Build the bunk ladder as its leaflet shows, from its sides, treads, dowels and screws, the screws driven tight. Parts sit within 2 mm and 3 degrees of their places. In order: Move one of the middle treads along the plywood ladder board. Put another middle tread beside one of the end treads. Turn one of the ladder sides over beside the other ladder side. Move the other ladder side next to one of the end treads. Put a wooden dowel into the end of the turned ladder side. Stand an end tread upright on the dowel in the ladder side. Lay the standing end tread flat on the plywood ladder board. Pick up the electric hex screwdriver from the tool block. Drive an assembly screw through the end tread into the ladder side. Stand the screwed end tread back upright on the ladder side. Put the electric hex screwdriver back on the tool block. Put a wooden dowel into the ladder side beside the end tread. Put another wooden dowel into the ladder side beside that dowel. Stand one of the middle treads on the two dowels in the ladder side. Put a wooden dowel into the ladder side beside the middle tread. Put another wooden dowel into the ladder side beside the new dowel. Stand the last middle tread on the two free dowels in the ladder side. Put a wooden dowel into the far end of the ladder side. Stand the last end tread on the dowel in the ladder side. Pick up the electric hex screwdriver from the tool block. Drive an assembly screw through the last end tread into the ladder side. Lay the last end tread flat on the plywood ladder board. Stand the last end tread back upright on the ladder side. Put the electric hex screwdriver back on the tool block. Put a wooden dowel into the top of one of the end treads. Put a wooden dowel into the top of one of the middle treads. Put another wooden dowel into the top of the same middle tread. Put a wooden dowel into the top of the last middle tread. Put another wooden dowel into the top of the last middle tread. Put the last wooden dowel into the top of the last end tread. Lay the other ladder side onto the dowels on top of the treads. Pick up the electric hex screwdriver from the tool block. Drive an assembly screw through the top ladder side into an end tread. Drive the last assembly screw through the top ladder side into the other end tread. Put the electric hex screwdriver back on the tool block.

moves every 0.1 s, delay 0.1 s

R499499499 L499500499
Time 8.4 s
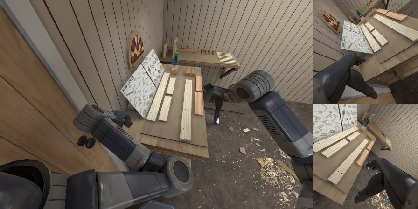C544 R568600343500600500518500598096t515488623i521606624m504606625r487607622l472604602e612590272 L461620330500600500482500402096t515512623i521394624m504394625r487393622l472396602e513601273 E510544

B500499501
B499495505
B497490511
B495485517
B494480522
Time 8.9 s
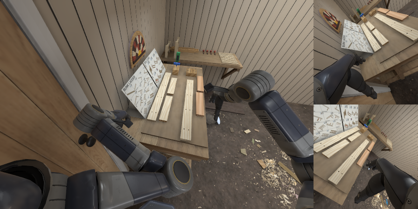C545 R568600343500600500518500598096t515488623i521606624m504606625r487607622l472604602e613590271 L461621330500600500482500402096t515512623i521394624m504394625r487393622l472396602e513601272 E510544

B493474527
B491470532
B490466537
B490462541
B489457546
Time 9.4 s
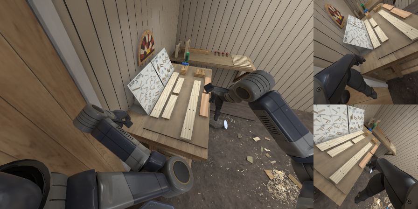C544 R568600343500600500518500598096t515488623i521606624m504606625r487607622l472604602e613590272 L461621330500600500482500402096t515512623i521394624m504394625r487393622l472396602e513601273 E510544

B488453550
B487450554
B486446557
B486443561
B485441564
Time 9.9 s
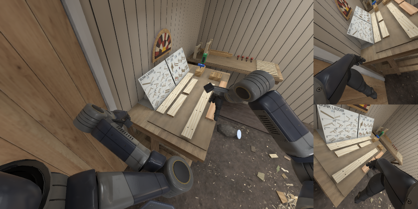C544 R568600343500600500518500598096t515488623i521606624m504606625r487607622l472604602e613590272 L461621331500600500482500402096t515512623i521394624m504394625r487393622l472396602e513601273 E510544

B485439566
B484436568
B484434570
B484433572
B484432573
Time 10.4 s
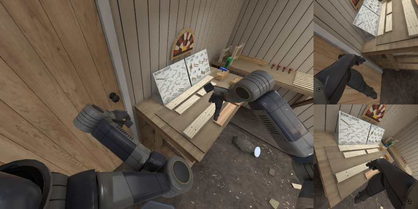C544 R568600343500600500518500598096t515488623i521606624m504606625r487607622l472604602e613590272 L461621331500600500482500402096t515512623i521394624m504394625r487393622l472396602e513601273 E510544

B484432573
B484432573
B484432573
B484432572
B484433571
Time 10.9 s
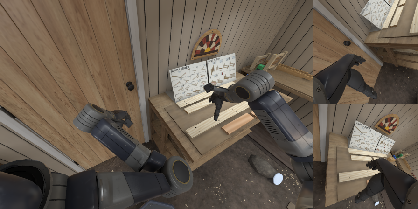C544 R568600344500600500518500598096t515488623i521606624m504606625r487607622l472604602e613590272 L461621331500600500482500402096t515512623i521394624m504394625r487393622l472396602e513601273 E510544

B484435569
B484437568
B485439565
B486442563
B486445560
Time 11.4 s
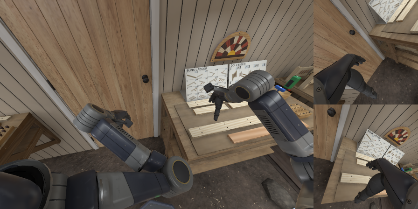C544 R568600344500600500518500598096t515488623i521606624m504606625r487607622l472604602e612590272 L461620331500600500482500402096t515512623i521394624m504394625r487393622l472396602e513601274 E510544

B486447557
B487451553
B488455549
B489459544
B490462540
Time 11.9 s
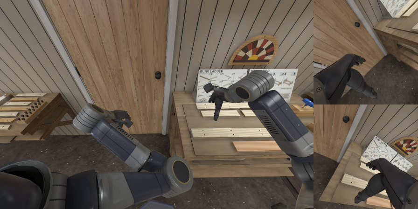C544 R568600344500600500518500598096t515488623i521606624m504606625r487607622l472604602e612590272 L460620331500600500482500402096t515512623i521394624m504394625r487393622l472396602e512601274 E510544

B491467535
B492472530
B494477525
B495481521
B496486515
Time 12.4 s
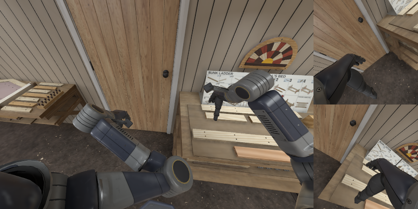C544 R568600343500600500518500598096t515488623i521606624m504606625r487607622l472604602e612590272 L460620331500600500482500402096t515512623i521394624m504394625r487393622l472396602e512601274 E510544

B497492509
B499497504
B500497501
B500492500
B500485500
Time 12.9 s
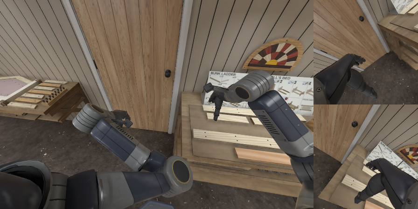C545 R569600343500600500518500598096t515488623i521606624m504606625r487607622l472604602e614590271 L461621330500600500482500402096t515512623i521394624m504394625r487393622l472396602e514601273 E510544

B501478500
B501471500
B501465500
B501461500
B502456500
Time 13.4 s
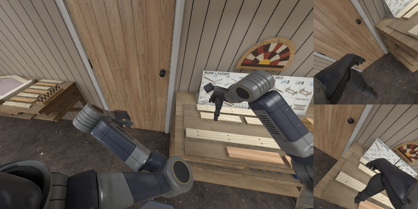C544 R568600343500600500518500598096t515488623i521606624m504606625r487607622l472604602e613590272 L461621330500600500482500402096t515512623i521394624m504394625r487393622l472396602e513601273 E510544

B502451500
B502447501
B502444501
B502441500
B502438500
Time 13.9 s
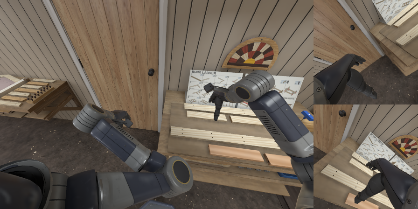C544 R568600343500600500518500598096t515488623i521606624m504606625r487607622l472604602e613590272 L461621330500600500482500402096t515512623i521394624m504394625r487393622l472396602e513601273 E510544

B502436500
B502435500
B503435500
B503435501
B502436501
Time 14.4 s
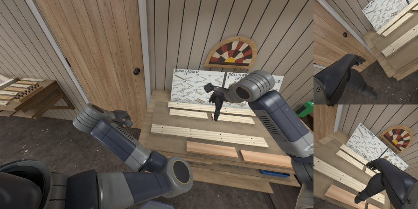C544 R568600343500600500518500598096t515488623i521606624m504606625r487607622l472604602e612590272 L461620330500600500482500402096t515512623i521394624m504394625r487393622l472396602e513601273 E510544

B502438500
B502440500
B502443500
B502446500
B502450500
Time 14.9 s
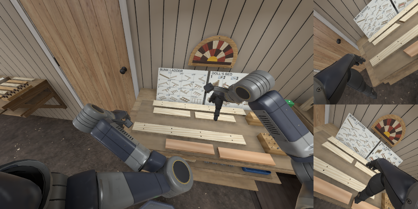C544 R568600343500600500518500598096t515488623i521606624m504606625r487607622l472604602e612590272 L460620330500600500482500402096t515512623i521394624m504394625r487393622l472396602e512601273 E510544

B502454501
B501459500
B501465500
B501471500
B501477500
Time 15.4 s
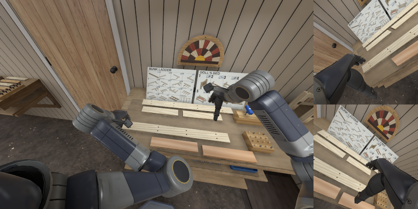C544 R568600343500600500518500598096t515488623i521606624m504606625r487607622l472604602e611590272 L460620331500600500482500402096t515512623i521394624m504394625r487393622l472396602e512601274 E510544

B501483500
B500490500
B500496500
hold
hold
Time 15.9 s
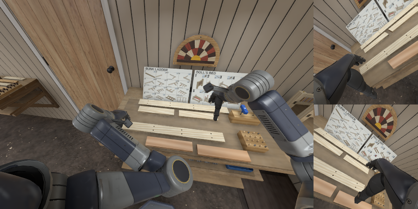C544 R568600343500600500518500598096t515488623i521606624m504606625r487607622l472604602e612590272 L460621330500600500482500402096t515512623i521394624m504394625r487393622l472396602e512601273 E510544

hold
hold
hold
hold
hold
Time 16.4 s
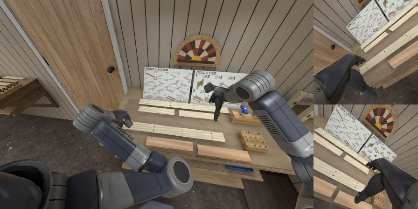C544 R568600343500600500518500598096t515488623i521606624m504606625r487607622l472604602e612590272 L461620330500600500482500402096t515512623i521394624m504394625r487393622l472396602e513601273 E510544

hold
B501500500
B507498500
B519496501
B531493502
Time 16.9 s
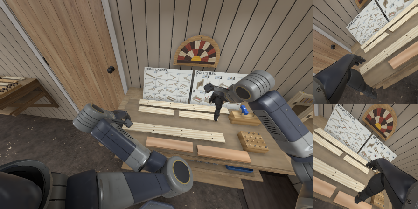C544 R569600344500600500518500598096t515488623i521606624m504606625r487607622l472604602e613590274 L461620331500600501482501402096t515512623i521394624m504394625r487393622l472396602e514601275 E510544

B540492502
B544491502
B541491502
B533493502
B522496501
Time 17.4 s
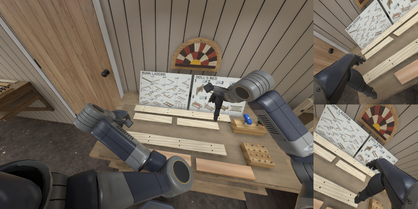C545 R568601342499600499518501598096t515488623i521606624m504606625r487607622l472604602e611590268 L460621329500600499482499402096t515512623i521394624m504394625r487393622l472396602e511601269 E510544

B509498501
hold
hold
hold
hold
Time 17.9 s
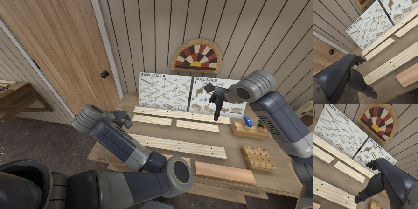C544 R568600343500600500518500598096t515488623i521606624m504606625r487607622l472604602e613590273 L461620331500600500482500402096t515512623i521394624m504394625r487393622l472396602e513601274 E510544

hold
hold
hold
hold
hold
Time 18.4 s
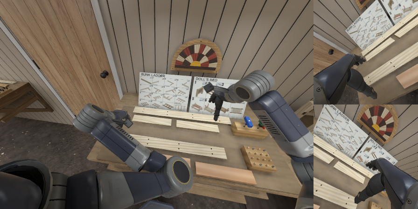C544 R568600343500600500518500598096t515488623i521606624m504606625r487607622l472604602e612590272 L461620330500600500482500402096t515512623i521394624m504394625r487393622l472396602e513601273 E510544

R499500499
R499504500e499504501 L499504500e500504501
R499510500e500510501 L499510500e500510501
R499516499e500517501 L499517499e500517501
R499521499e500522500 L499522499e500522499
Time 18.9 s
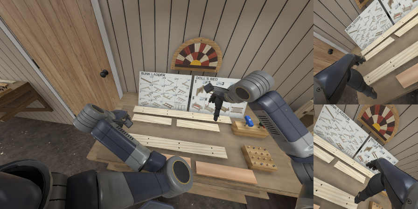C544 R568601343500600500518500598096t515488623i521606624m504606625r487607622l472604602e613590271 L461621330500600500482500402096t515512623i521394624m504394625r487393622l472396602e513601273 E510544

R499526499e499526499 L499527499e499525496
R499524499e499524499 L499525499e499523497
R499520499e500520500 L499520499e500521500
R498520499e500520500 L499520499e500520500
R498519499e500519501 L499519499e500519501
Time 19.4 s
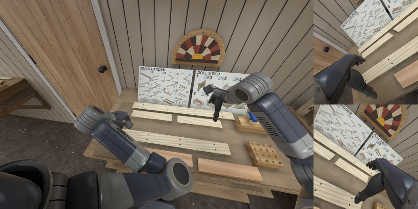C544 R568602343500600500518500598096t515488623i521606624m504606625r487607622l472604602e612592271 L461622330500600500482500402096t515512623i521394624m504394625r487393622l472396602e513602272 E510544

R499519499e500520501 L499519499e500520501
R499519499e500520501 L499519499e500521501
R499519499e500521501 L499520499e500521501
R499519499e500521501 L499520499e500521501
R499517499e500519502 L499517499e500519503
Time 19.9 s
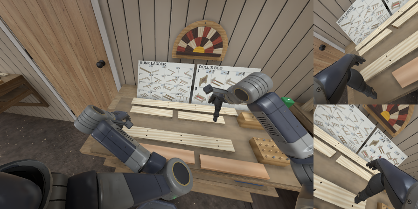C544 R568602343500600500518500598096t515488623i521606624m504606625r487607622l472604602e612590271 L461622330500600500482500402096t515512623i521394624m504394625r487393622l472396602e513601272 E510544

R499511499e500513502 L499511499e500514504
Re500506502
hold
hold
hold
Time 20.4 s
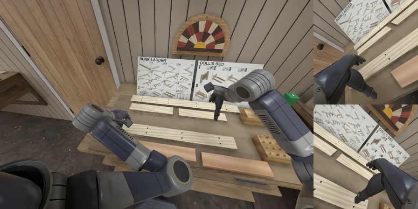C544 R568600343500600500518500598096t515488623i521606624m504606625r487607622l472604602e613590272 L461620330500600500482500402096t515512623i521394624m504394625r487393622l472396602e513601273 E510544

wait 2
L499499501
L498496502502499500500
L498492505503498500500e498501502
L497488508505498499500e496503505
L496484510506497499500e494504507
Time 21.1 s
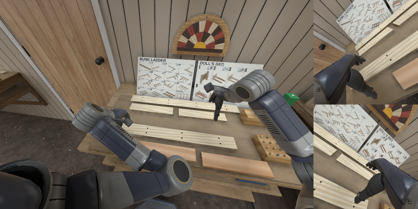C544 R568600343500600500518500598096t515488623i521606624m504606625r487607622l472604602e612590272 L460618332500600503484503401096t515512623i521394624m504394625r487393622l472396602e512602275 E510544

L496480511508496499500e494504508
L497476513509496499500e493504510
L497472515510496499500e491505512
L497468515511496498500e489506513
L497466514513496498500e488506512
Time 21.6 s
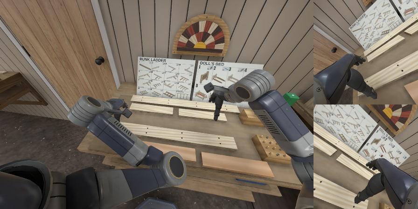C544 R568600343500600500518500598096t515488623i521606624m504606625r487607622l472604602e612590272 L459605341501598519491519402096t515512623i521394624m504394625r487393622l472396602e507604280 E510544

L499463514514497498500e487507513
L501460512514497498500e485508515
L503459510514497499500e483508515
L506459508514498499500e481508515
L509459506514500498500e479508515
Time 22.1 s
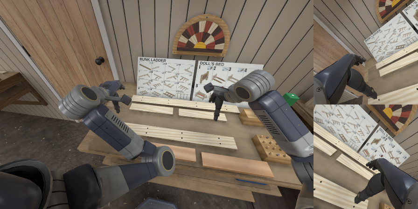C544 R568600343500600500518500598096t515488623i521606624m504606625r487607622l472604602e613590272 L460583348501590543497543410096t515512623i521394624m504394625r487393622l472396602e499608289 E510544

L513461504514501498500e477508514
L516463501513502499500e477509514
L520467498512503500500e476508513
L524472496510505500500e474508512
L527477494509506500500e473508512
